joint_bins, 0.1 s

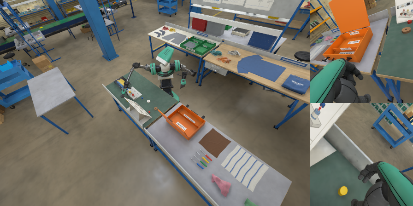R joints -1 126 -36 80 130 -23 17, 433 -707 112, -2 -1 -100, 75 -67 -1, 47, tips 15 16 124, 24 78 125, 6 78 125, -10 41 66, -21 39 60. L joints 33 59 -4 137 63 -85 39, 450 203 183, 6 -19 -98, -98 19 -9, 23, tips 15 -21 124, 15 -73 125, 6 -43 74, -10 -40 66, -21 -39 60. Torso joints 196. Base. Camera 1903 -119 1656, -63 -6 -78, 5 99 -12

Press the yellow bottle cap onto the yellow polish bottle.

117 129 130 126 138 134 124 125 128 128 128 128 128 128 128 128 128 128 128 128 128 128 128 127 128 128 128 128 128 128 59 128 128 128 128 128 128 128 128 128 128 128 128 128 128 128 128 128 128 128
